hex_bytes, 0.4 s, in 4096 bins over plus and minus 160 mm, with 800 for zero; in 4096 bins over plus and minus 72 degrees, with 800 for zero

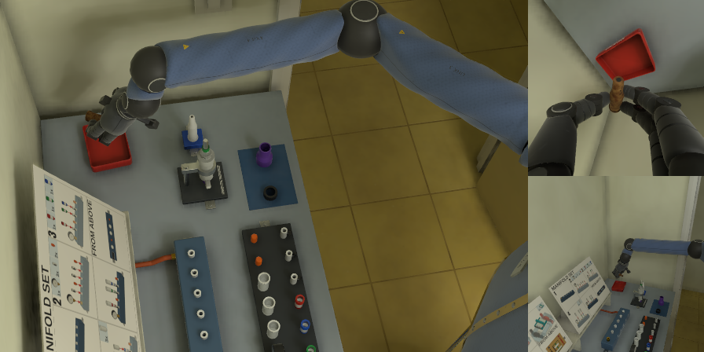R -288 1616 1038, -42 84 35, -35 20 -91, 14, tips 0 -20 176, 15 16 178, -15 18 178. Base. Camera 2558, 5 87 49, 100 -5 0

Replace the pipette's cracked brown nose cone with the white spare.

93D88BAB580D816A0BFF5800800800800800800800800800800800800
